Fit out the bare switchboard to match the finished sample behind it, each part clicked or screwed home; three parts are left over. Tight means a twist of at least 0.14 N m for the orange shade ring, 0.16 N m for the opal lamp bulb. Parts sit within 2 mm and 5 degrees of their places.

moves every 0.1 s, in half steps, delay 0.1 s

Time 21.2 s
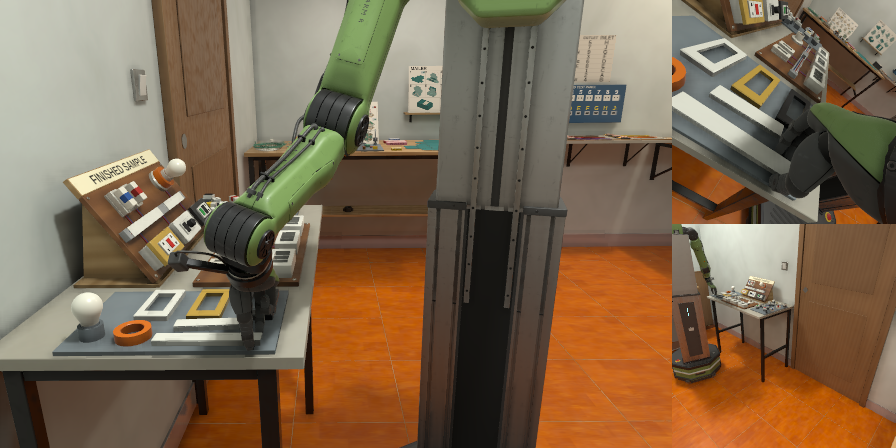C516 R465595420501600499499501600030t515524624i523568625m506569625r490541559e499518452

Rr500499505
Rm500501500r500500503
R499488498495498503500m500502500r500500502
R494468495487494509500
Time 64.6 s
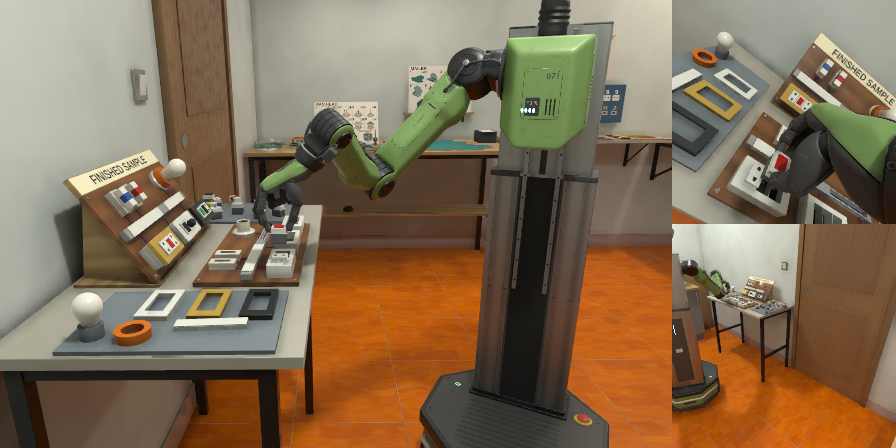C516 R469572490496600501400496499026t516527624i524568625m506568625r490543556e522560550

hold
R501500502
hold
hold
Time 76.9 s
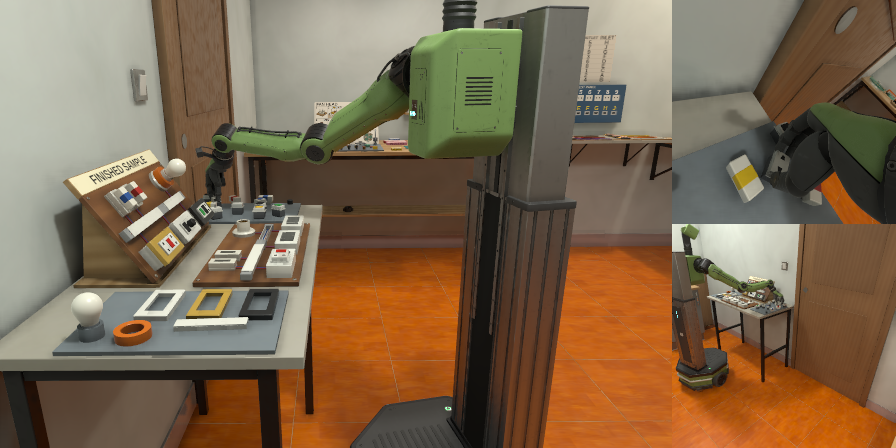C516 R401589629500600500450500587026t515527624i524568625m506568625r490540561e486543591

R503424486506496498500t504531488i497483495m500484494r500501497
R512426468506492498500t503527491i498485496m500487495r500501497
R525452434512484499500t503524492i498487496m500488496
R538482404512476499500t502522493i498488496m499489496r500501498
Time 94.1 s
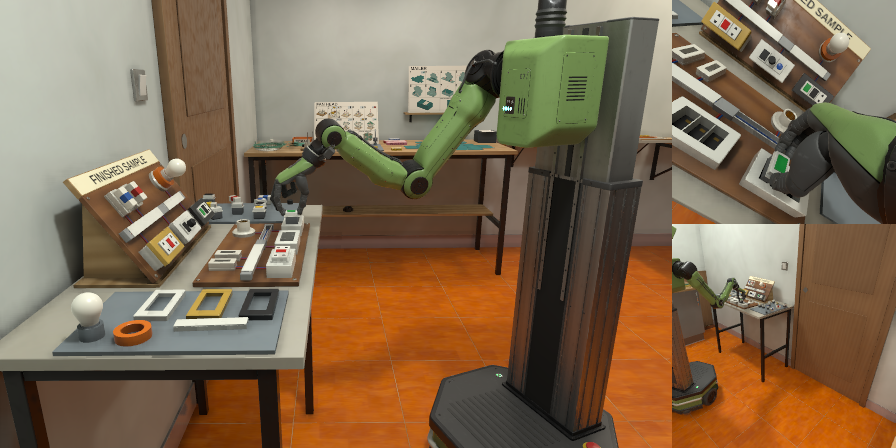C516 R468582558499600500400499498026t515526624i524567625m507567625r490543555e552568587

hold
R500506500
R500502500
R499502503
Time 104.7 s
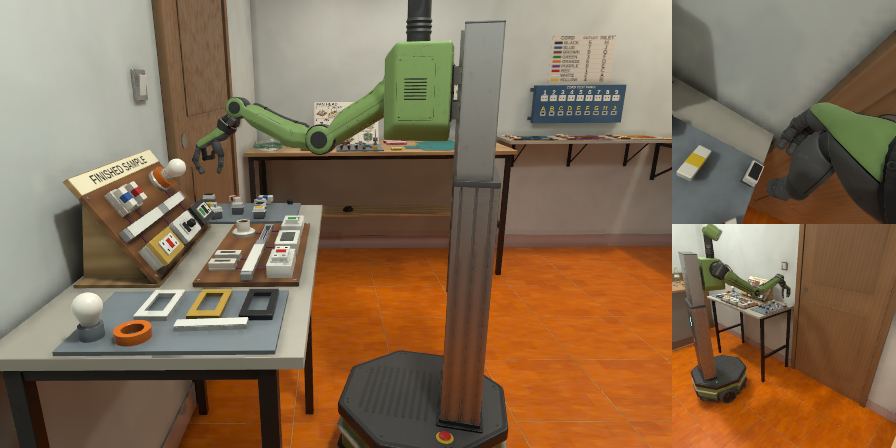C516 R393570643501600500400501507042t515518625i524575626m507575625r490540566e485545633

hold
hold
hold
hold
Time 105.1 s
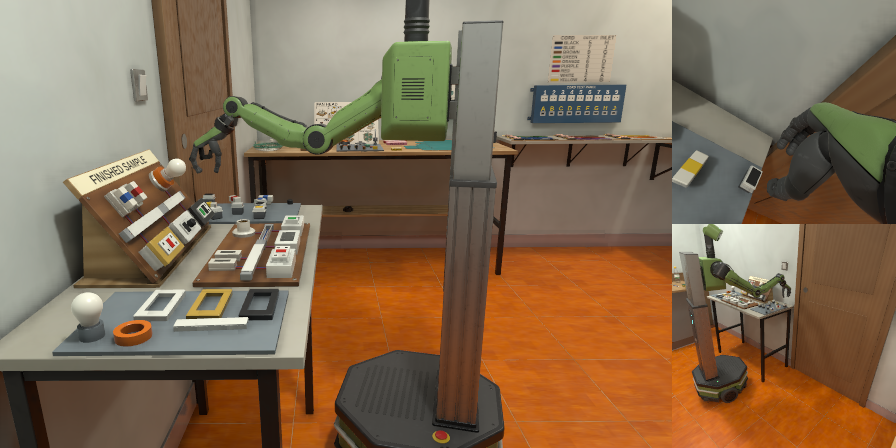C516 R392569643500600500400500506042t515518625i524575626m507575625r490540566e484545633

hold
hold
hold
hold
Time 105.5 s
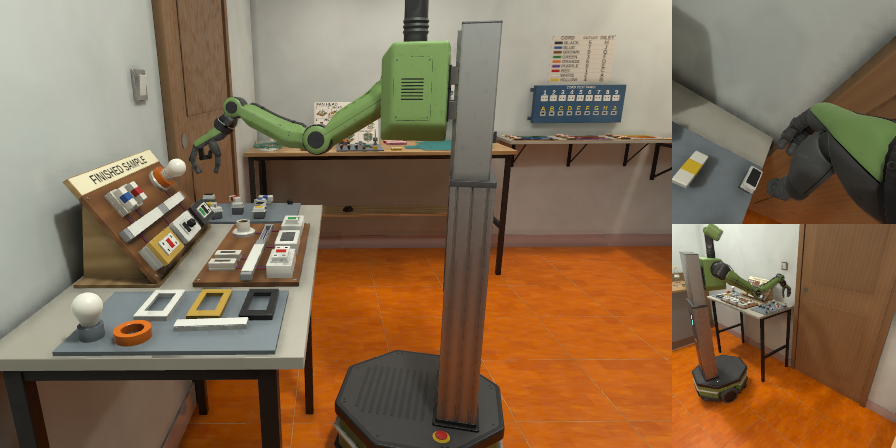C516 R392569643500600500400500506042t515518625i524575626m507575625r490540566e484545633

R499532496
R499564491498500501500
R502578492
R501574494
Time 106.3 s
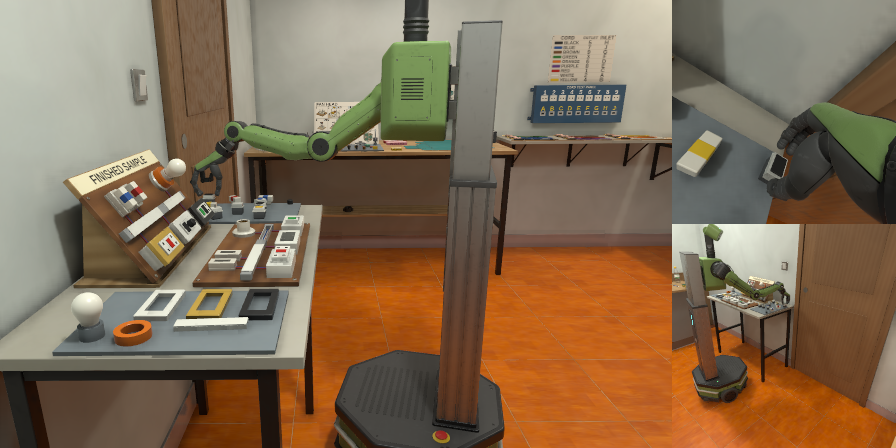C516 R392589641500600499400500506042t515518625i524575626m507575625r490540566e488550632

R500500500
hold
Rt500505500i500495500m500496500
Rt500508500i500492500m500492500
Rt500512498i499494499m499495499r500500499
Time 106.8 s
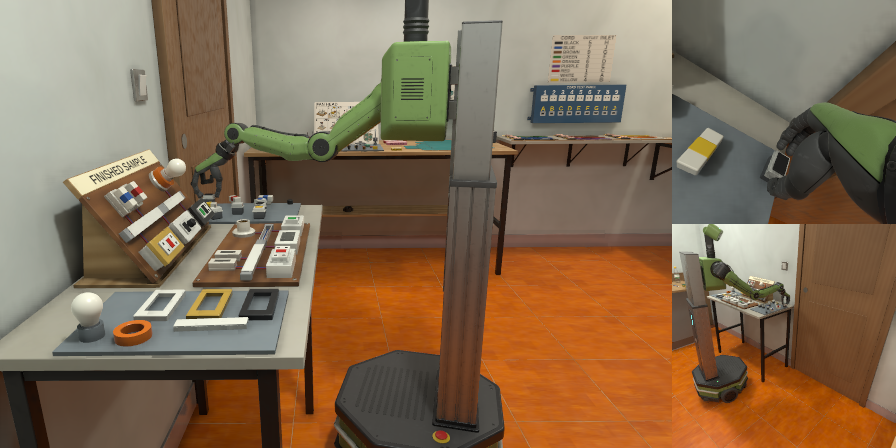C516 R392589641500600499400500506037t515521625i524572626m507573625r490540566e488550632

Rt500502500i500497500m500498500r500500501
Rt500506498i500496499m500497499r500500501
Rt502522493i499487497m500488496r500500498
Rt504537484i497480493m499481492
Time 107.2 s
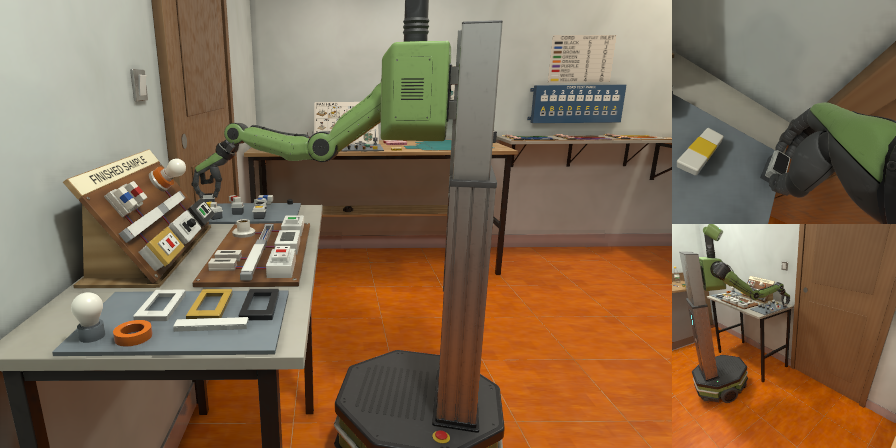C516 R392589641500600499400500506028t515525624i524569625m507569625r490540566e488550632

Rt505541481i497478492m499479491r500500497
R500494500i497478492r500500497
R500470500r500500497
R502442499498502501500t505538483i497479493m498480492r500500497
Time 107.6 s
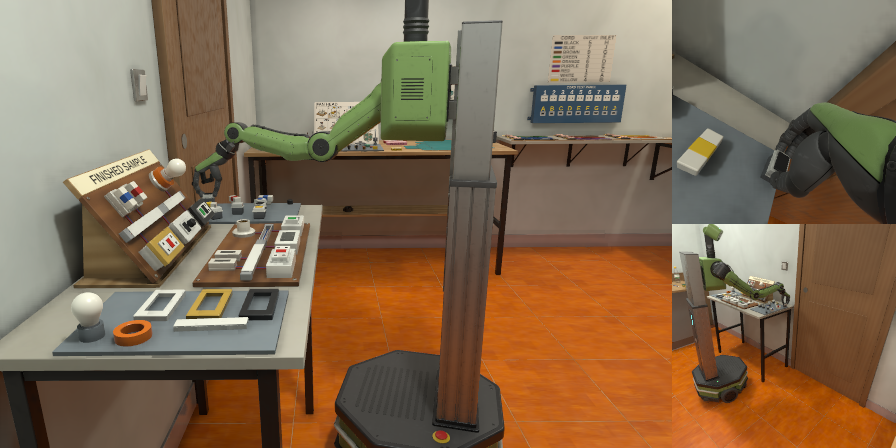C516 R392588641500600499400500506026t515527624i523568625m507568625r490540562e488550632

R513426498498502508500t504535485i498481494m498482493r500500497
R528426495500502514500t504532488i498482495m499484494
R548454492500502517500t503529489i499484495m500486494r500501497
R554480490499504520500t503527490i499485495m500487495
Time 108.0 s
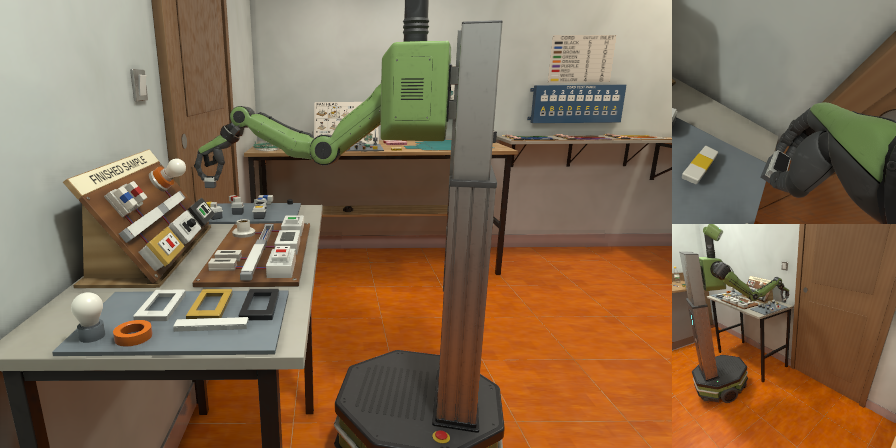C516 R396573641492600499401492508026t515527624i523568625m506568625r490540559e490553631

R538498491499502513500t503525492i499486496m500488496
Rt502523492i498487496r500501499
Ri498488497m499489496
Rt502523493r500502499
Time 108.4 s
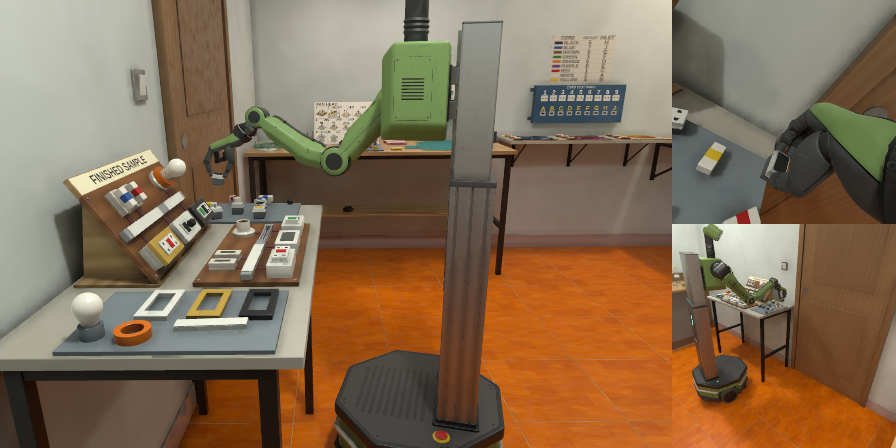C516 R402572639484599498402484509026t515527624i524568625m507568625r490542556e498561628

Rt503526491i498486496m499487495
Rt503529489i498484495m499486494
B497500500
Rt503530489i498483495m500485494 B487500499
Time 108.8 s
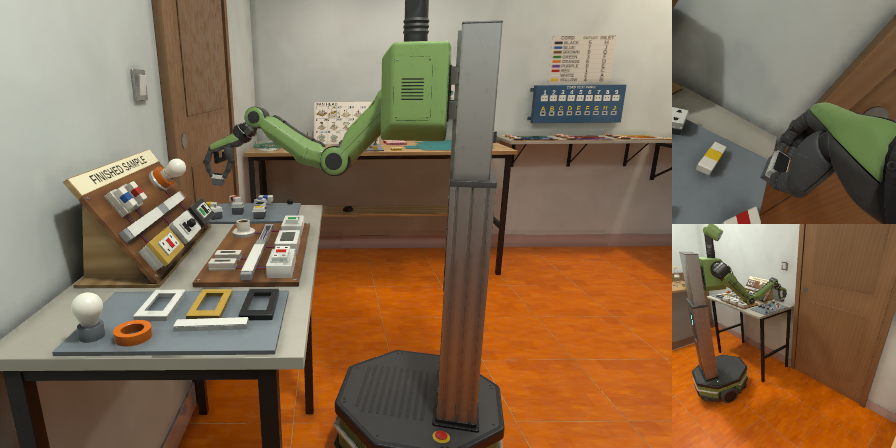C516 R402572639484599498402484509026t515527624i523568625m506568625r490543556e497561628

R503498501t504532488m500485494 B473500498
B459500497
Rt503531488 B450500496
Rt503530489i499484495m499486495 B443500496
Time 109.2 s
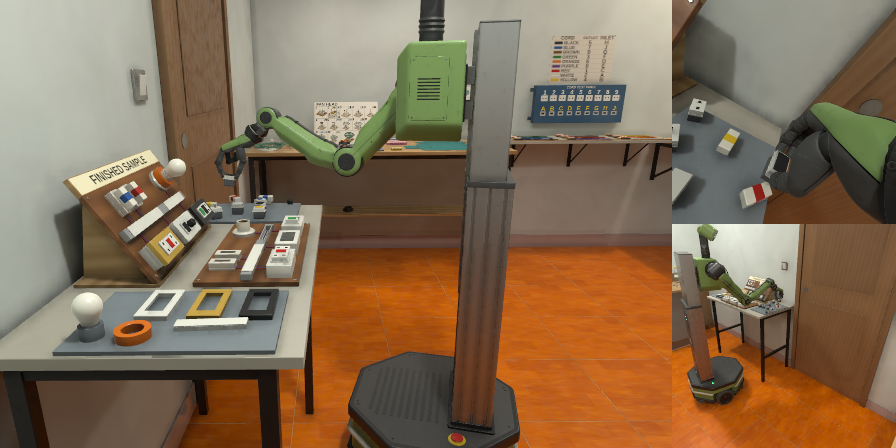C516 R415573637485599498402485509026t515527624i523568625m506568625r490543556e508561625

Rt503529490i499485495 B440500496
Rt503528490m499487495 B441500496
Rt503527490 B446500496
Rt503527491i498486496 B454500497
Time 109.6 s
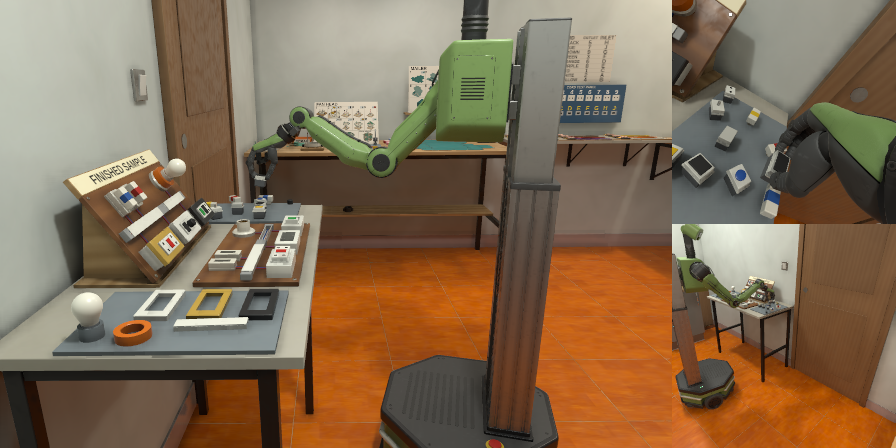C516 R441572632484599499402484510026t515526624i524567625m506568625r490543556e533561620

Rm500488495 B465500498
B479500499
B493500501
B500500508
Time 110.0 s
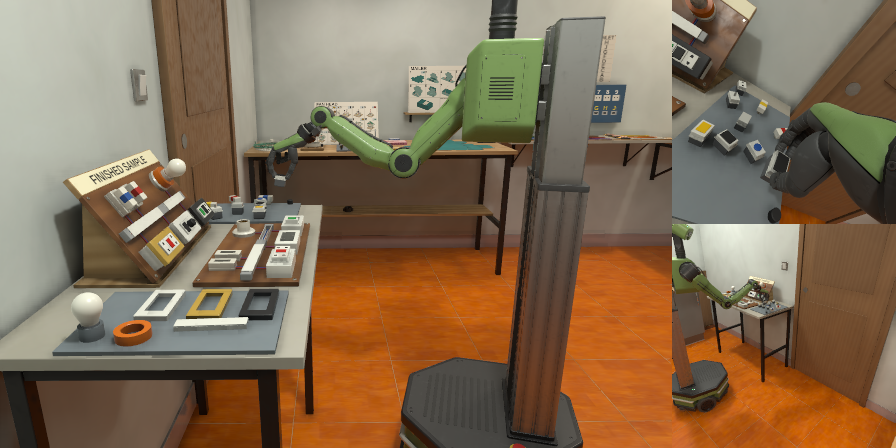C516 R454572630484599499402484511026t515526624i524567625m506568625r490543556e548561616

B501500519
B500500531
R502496496 B500500540
B500500549
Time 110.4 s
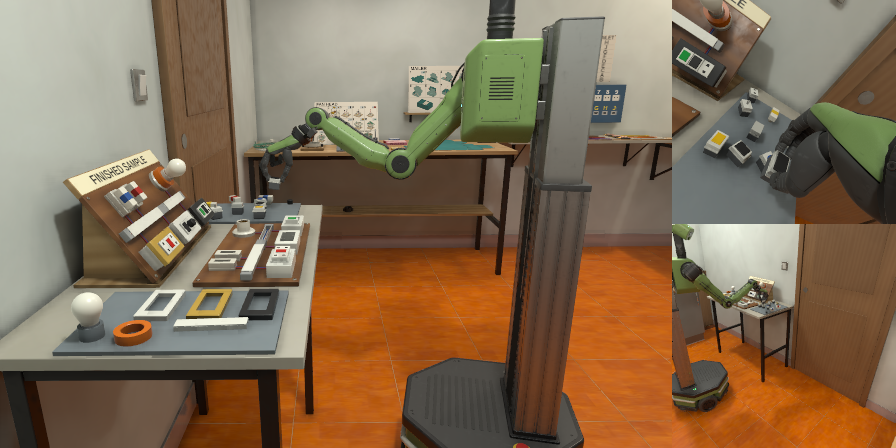C516 R450572620484599498401484505026t515526624i524567625m506568625r490543556e546561613

R497502499 B500500558
R497502499 B500500565
B500500570
R501498497 B500500574
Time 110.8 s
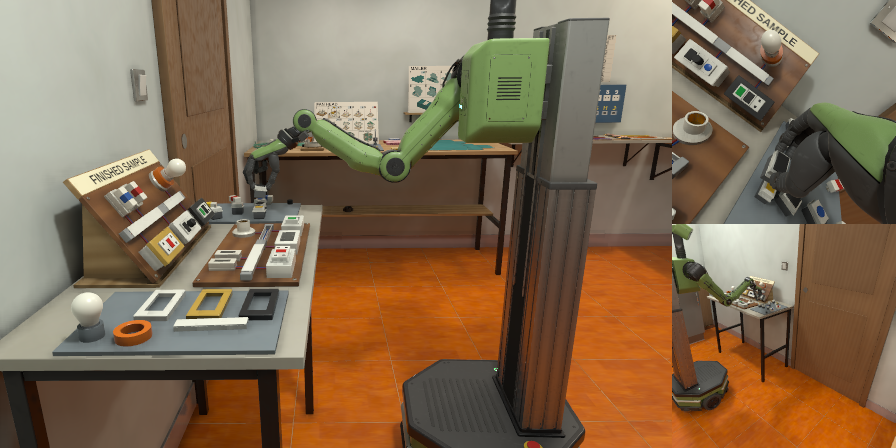C516 R443572589485599495402485487026t515526624i524567625m506568625r490543556e539561601

B500500577
B500500579
B500500579
B501500577
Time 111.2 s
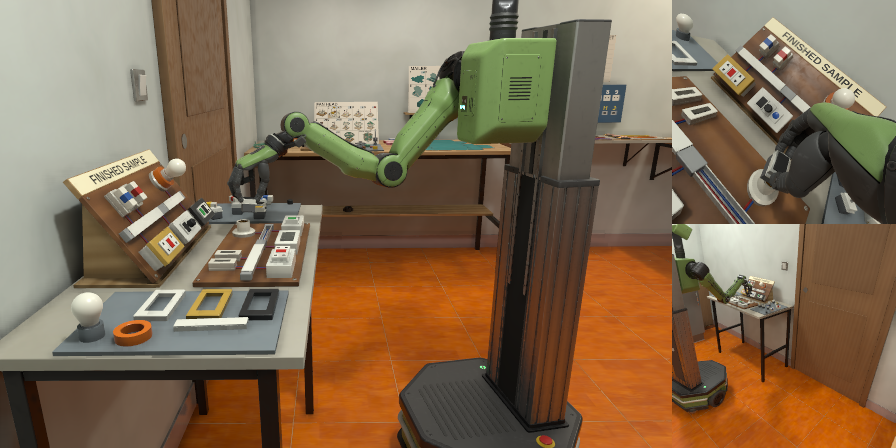C516 R442572549487599491408485464026t515526624i524567625m506568625r490543556e533561584

B501500573
B500500569
B500500563
B500500554
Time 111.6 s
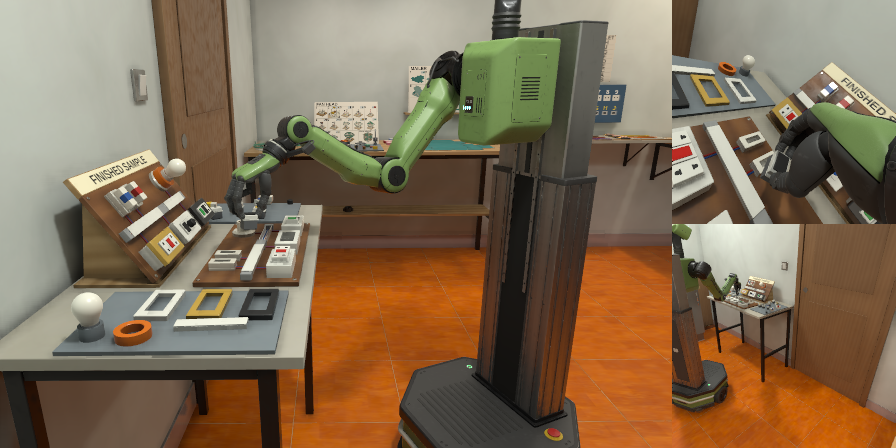C516 R450572512489599489418485445026t515526624i524567625m506568625r490543556e532561566

B500500546
R501500502 B500500537
B500500526
R501500502 B500500515
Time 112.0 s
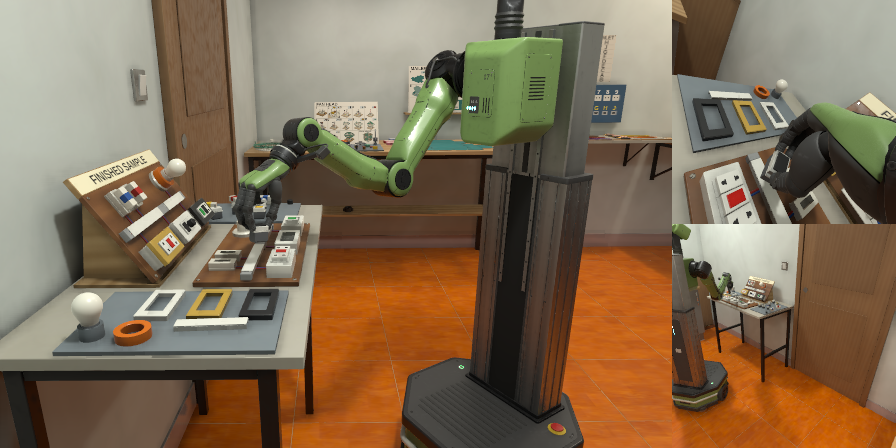C516 R459572492490599488426485435026t515526624i524567625m506568625r490543556e533561554

R499500503
hold
hold
hold
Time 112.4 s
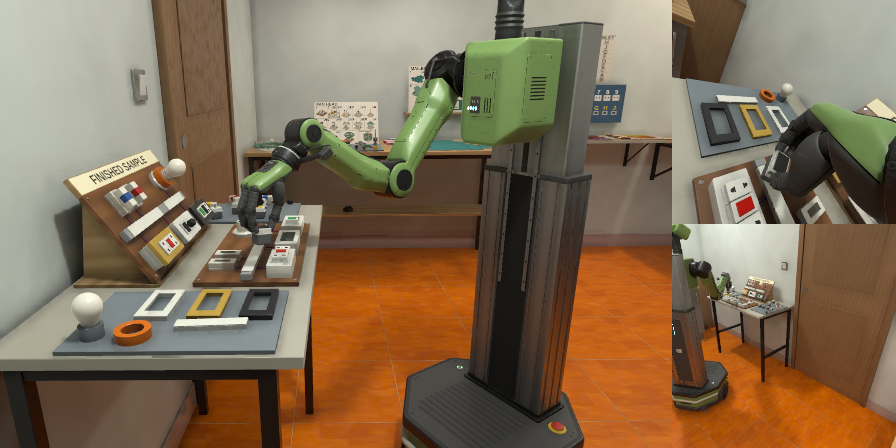C516 R460572490491599487427485434026t515526624i524567625m506568625r490543556e533561552

hold
R506500530498510497500
R511500565496522491500
R516500594497530488500
R516500608497534488500
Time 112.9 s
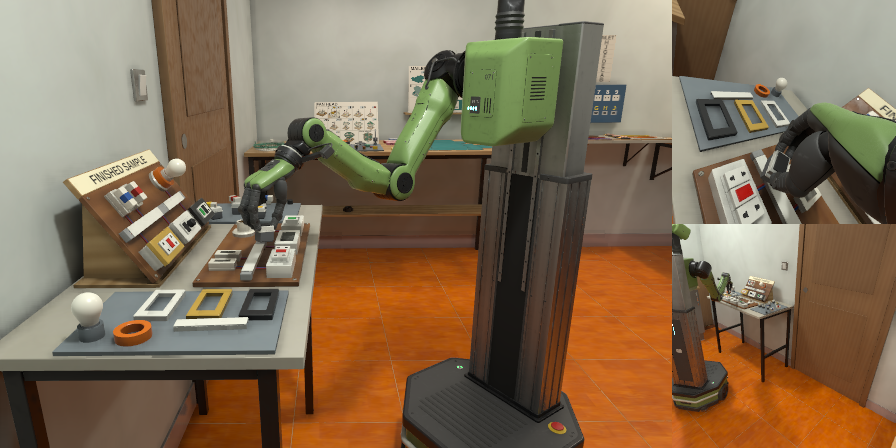C516 R461572496493599486421486440026t515526624i524567625m506568625r490543556e534564556

R515500614499536488500
R514500616503536491500
R512500617505534494500
R511500619508534494500
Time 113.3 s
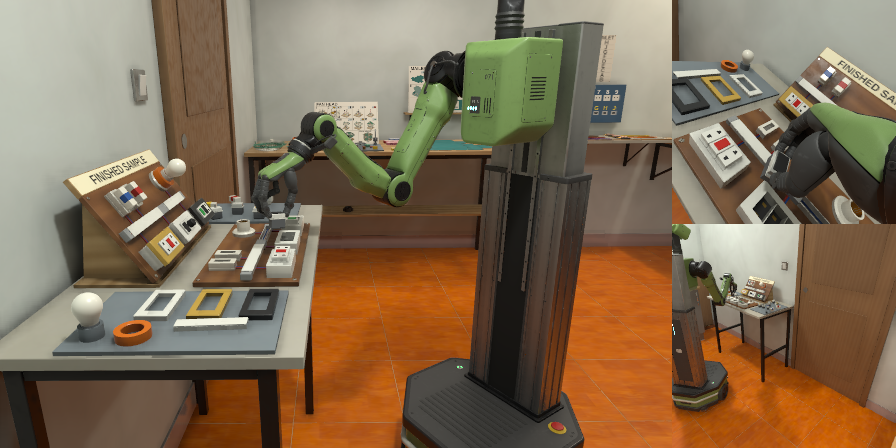C516 R465572520497599486408492463026t515526624i524567625m506568625r490543556e535571572

R511500619509532496500
R510500617513532498500
R509500615516530499500
R508502608517526500500
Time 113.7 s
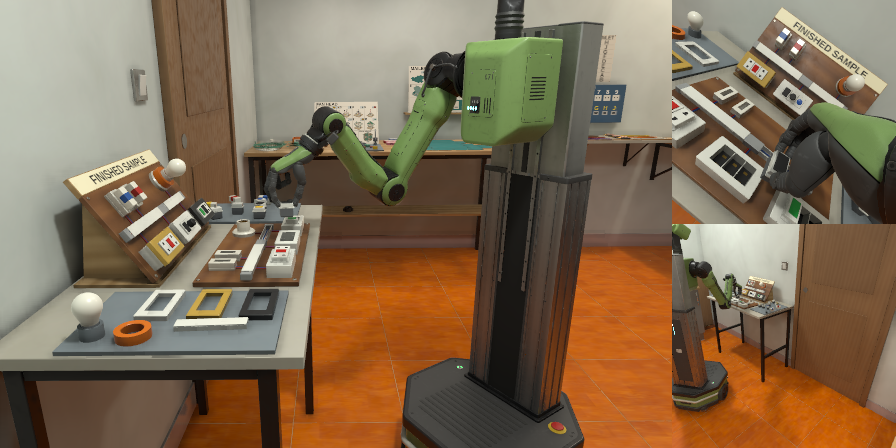C516 R467572546496600493401495486026t515526624i524567625m506568625r490543556e534573591

R506518580513518501500
R504530548509510499500
R501522523
R500508507502502499500
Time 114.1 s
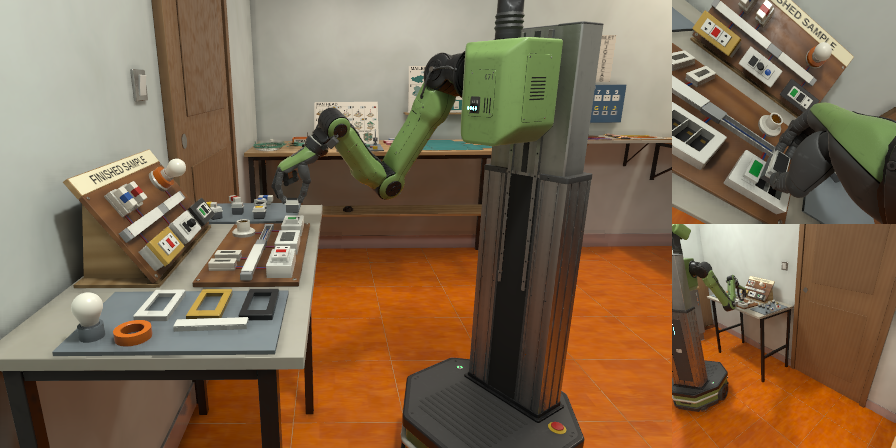C516 R469576563496600503400496499026t515526624i524567625m506568625r490543556e535573606

hold
hold
R499502498
R497504499
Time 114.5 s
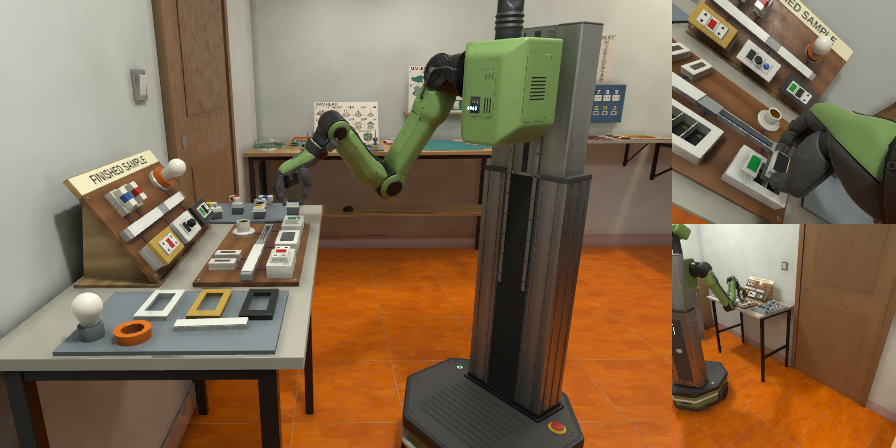C516 R469577564497600503400497500026t515526624i524567625m506568625r490543556e535573607

R497508499
R500514500
R502516499
R500516500498500501500
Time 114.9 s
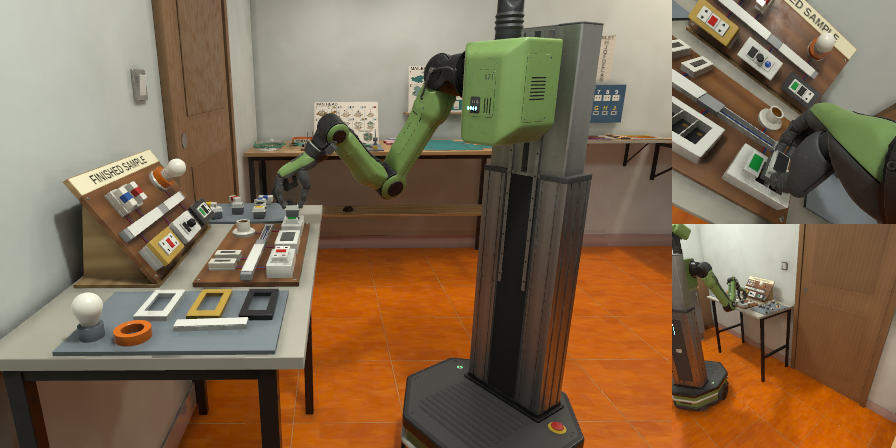C516 R469580564497600503400497500026t515526624i524567625m506568625r490543556e536573608

R500514500
R500512500500500500500
R500510500
R500508500
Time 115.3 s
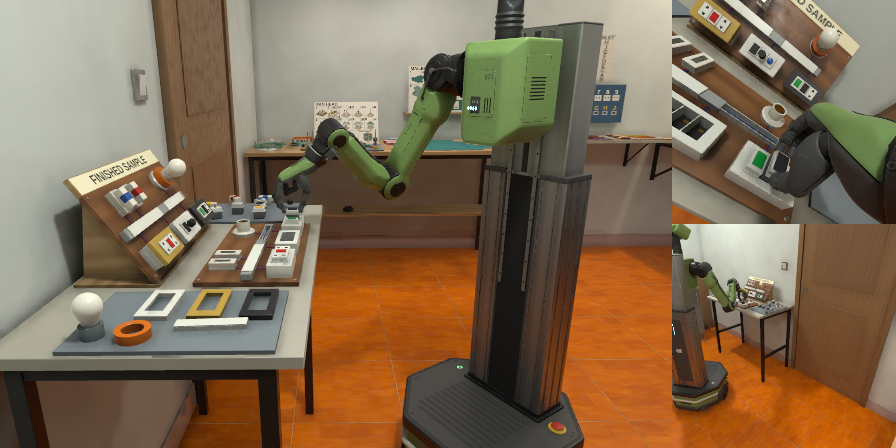C516 R468582564497600503400497500026t515526624i524567625m506568625r490543556e538574609

R500504500500500500500
hold
hold
R500510500
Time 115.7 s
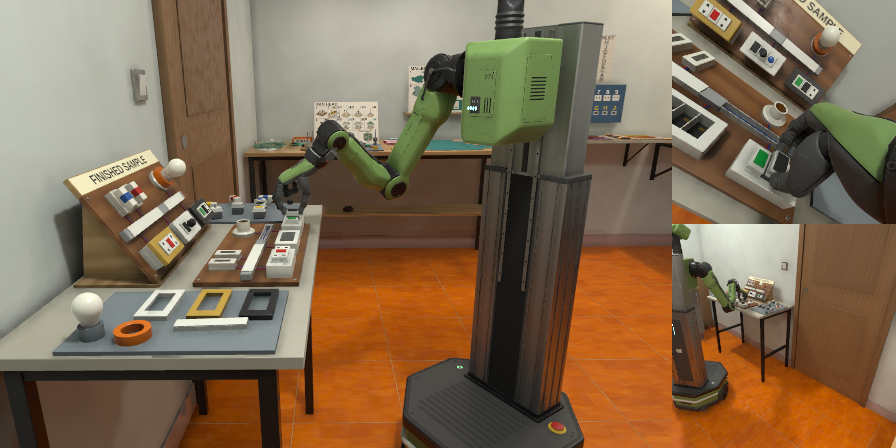C516 R468583564497600502400497500026t515526624i524567625m506568625r490543556e538574609

R500518500499500498500
R500522500
R500522500
R500522500
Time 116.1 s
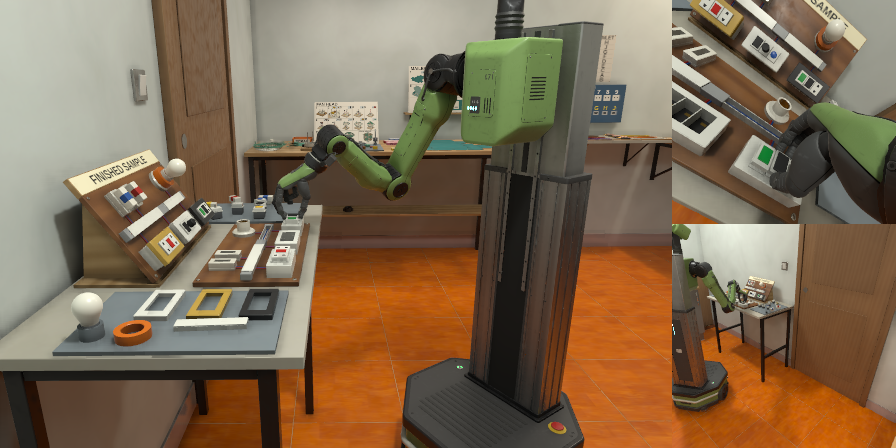C516 R468587564498600502400498500026t515526624i524567625m506568624r490543556e540574610

R501526502499500498500
Rt504530489i498484495m499486496
R498524501501500497500t504533487i498483495m499484495
R498516501t505535485i498481494m499483494
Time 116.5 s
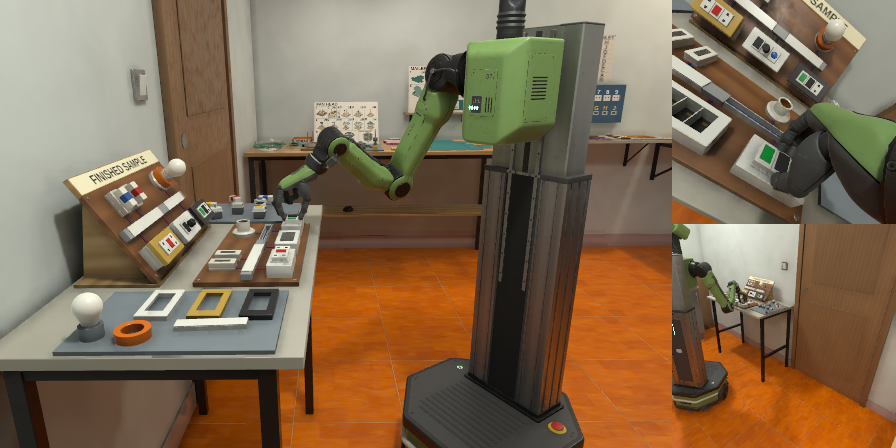C516 R469587564497600501400497500026t514527624i524567625m506568624r490543556e541575610

R498506501t505536485
R498498501502500499500
R500492500t505535486i497482494
R500490500t504533487i498484495m500485494
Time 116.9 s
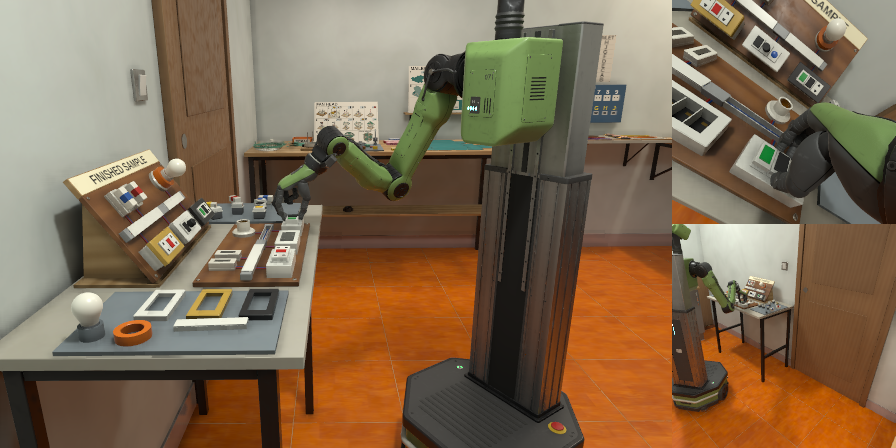C516 R468587564498600502400498500026t514527624i524567625m505568625r490543556e540575610

Rt504530489i498485496m500486495
R500492500t503527490i499486496m500488495
Rt503525491i498488496
Rt502519495i499491498m500492497
R500496500t500507499i499497499m500497499
R500500500t500499500i500501500m500501500
Rt500499500i500502500m500502500
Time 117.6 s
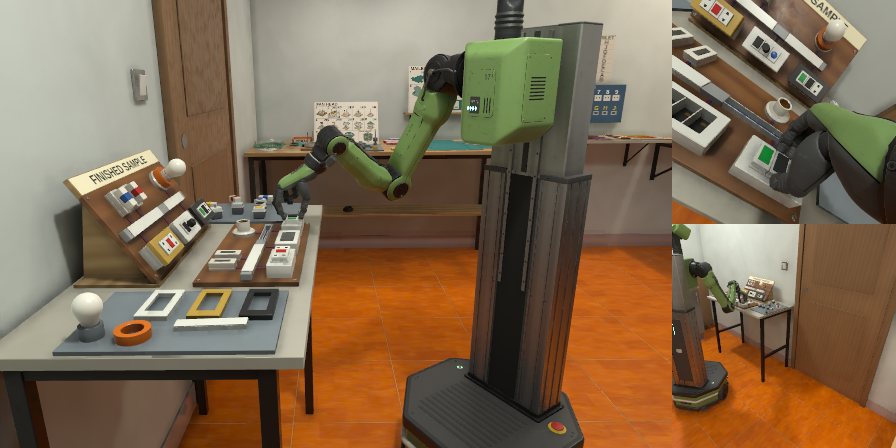C516 R468587564497600502400497500028t515525625i524568625m506568625r490543556e540574610

R503492501t500498499i500503500m500503500
R502468499503500501500t500497499i500504500m500504500
R497444502503502501500t500489500i500511500m500511500r500498504
R481436515506508501500t500488500i500511500m500511500r500497506
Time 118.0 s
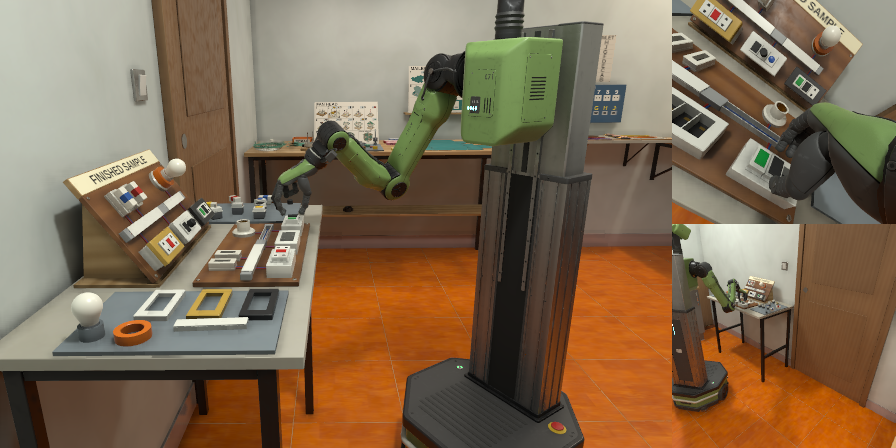C516 R468582564497600503400497500036t515521624i524572626m506573625r490543556e539574609

R461442532507514503500r500498508
R436464548507522503500t500497500
R419486563507528503500r500500504
R411496568506530501500
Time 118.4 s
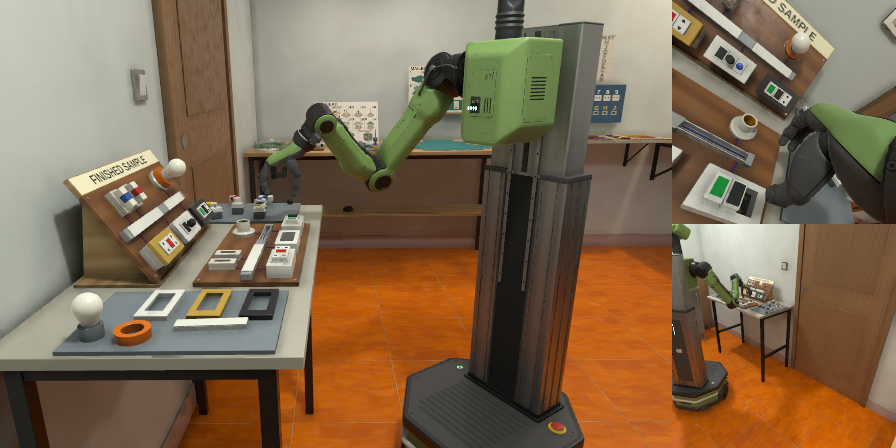C516 R458572572496600508401494513056t514511624i524582625m506582625r490541564e528568609

R408498570501534502500
R407498566496536501500
R411498561493538500500
R426498548490532500500
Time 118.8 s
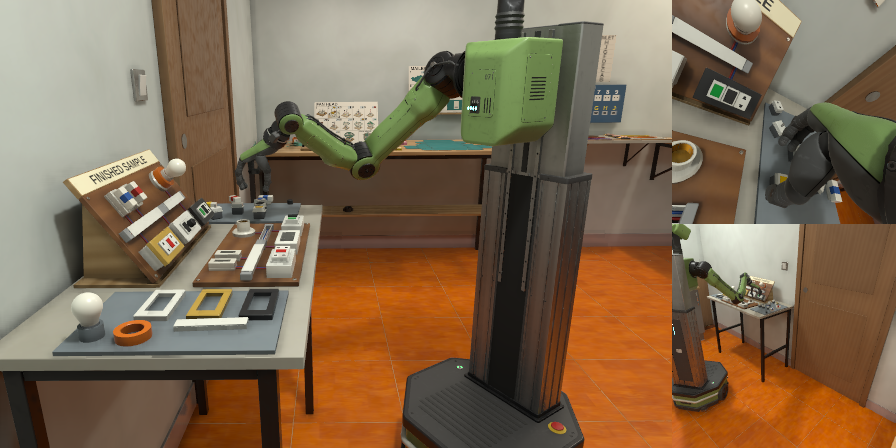C516 R438571586498600508408495538056t514511624i524582625m506582625r490540566e517559612

R445498533490526500500
R471498518
R491500508498504501500
hold
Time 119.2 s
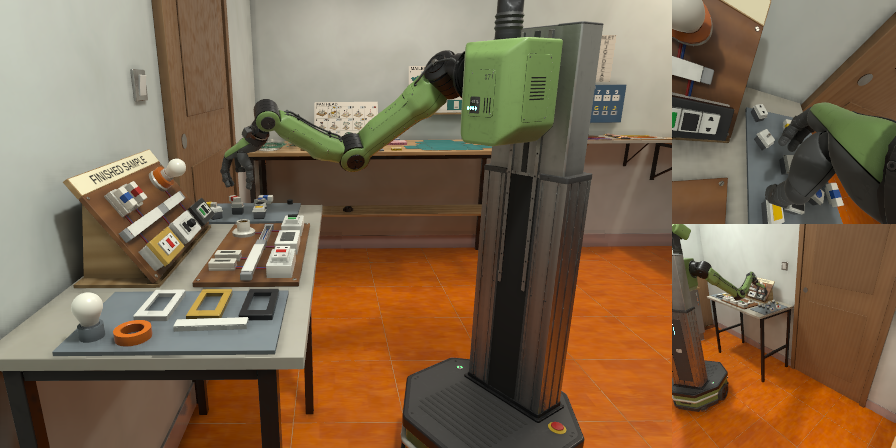C516 R428571592500600503415499552056t514511624i524582625m506582625r490540566e510552609

hold
R502500499
B507500491
B518500476
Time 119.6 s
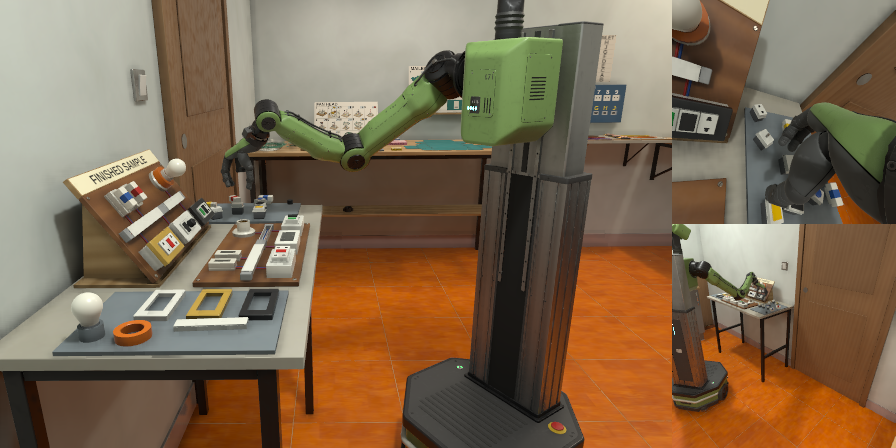C516 R428571592500600503415498552056t514511624i524582625m506582625r490540566e510552610

R497502499 B530499459
R493504500 B540498445
R497504502 B546497437
R498502501500502500500 B548497435
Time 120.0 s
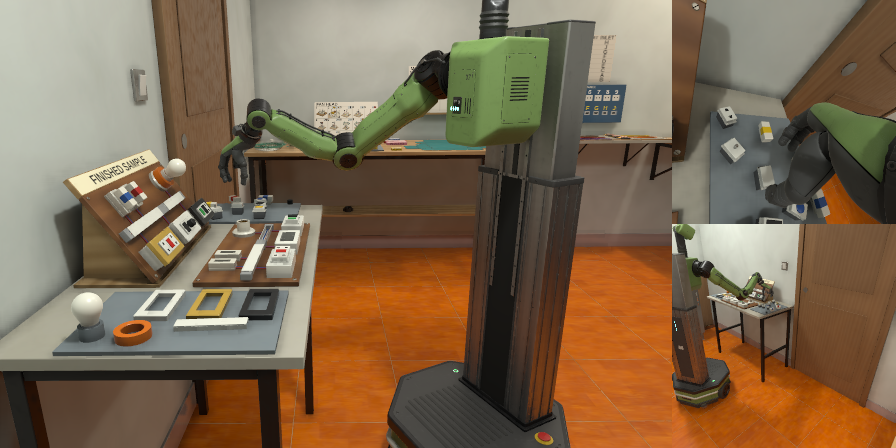C516 R421571610500600503423498564056t514511624i524582625m506582625r490540566e505552615

R501500502 B547497438
R502498499500500500500 B542498444
B534499455
B523499470
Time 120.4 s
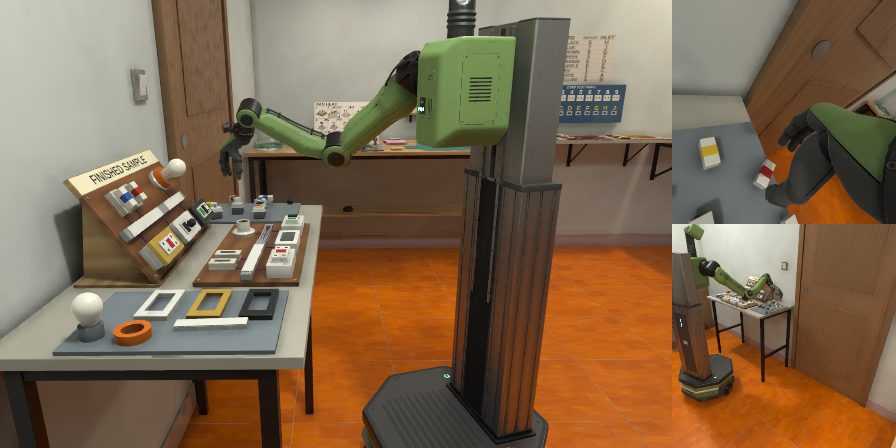C516 R414571635501600503436498577056t514511624i524582625m506582625r490540566e499552625

B510500486
R503496498
hold
hold
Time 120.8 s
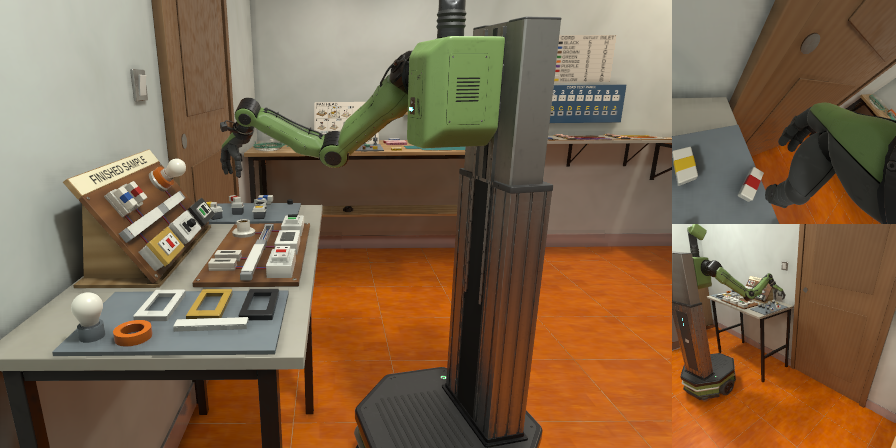C516 R414571640501600502439498579056t514511624i524582625m506582625r490540566e497552628

hold
hold
hold
hold
